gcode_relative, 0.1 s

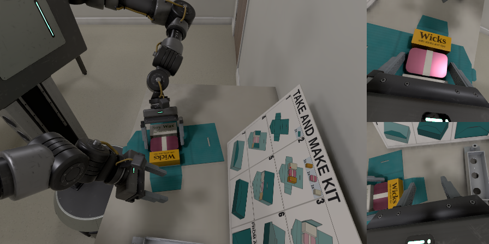R 576 -105 856, 57 35 -74, 53 -85 0, 64. L 488 50 802, 37 -59 -72, -85 -53 0, 110. Camera 766 -302 1397, -33 58 -74, 90 44 -5

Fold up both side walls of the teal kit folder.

T2 G91 G1 X0.0 Y0.3 Z6.7
